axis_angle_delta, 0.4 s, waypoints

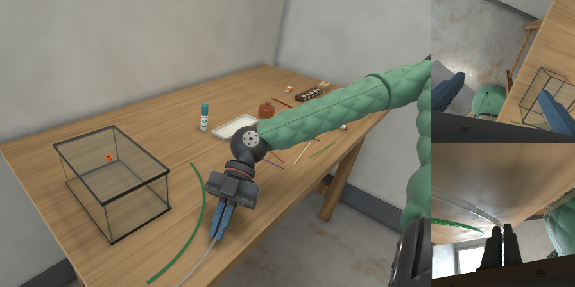R 417 -246 25, -16 79 -60, -98 -20 0, 4. L 865 50 359, 0 0 -100, 0 -100 0, 110. Camera 226 69 486, 46 -70 -54, -81 -58 6

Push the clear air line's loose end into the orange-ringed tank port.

right position: 3.8 0.4 14.4; rotation: -0.98 -0.22 0.03 15.5; gripper: 0.0
left position: 0.0 0.0 0.0; rotation: 0.44 -0.89 0.09 0.1
